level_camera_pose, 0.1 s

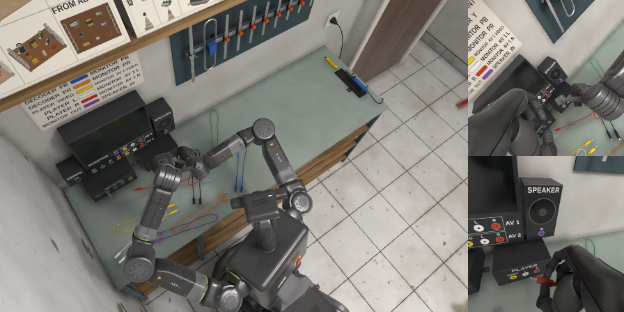R -170 1438 684, -51 86 0, 1 0 100, 0, tips 18 35 106, 20 56 108, 6 45 63, -10 42 56, -22 42 51. L -159 1177 513, 0 100 0, 35 0 -94, 8, tips 18 -30 106, 18 -63 107, 6 -44 74, -10 -40 66, -22 -39 60. Base. Camera 1604, 6 89 45, 100 -6 0
R457860421449586500501500600000t500500500i500500500m500500500r500500500l500500500 L460794378500600500535500406008t500500500i500500500m500500500r500500500l500500500 B500500500

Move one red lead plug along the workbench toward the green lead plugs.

R472860434452587512523500597000t501509496i501491495m500499501l501499501 L460794378500600500535500406009r500500501
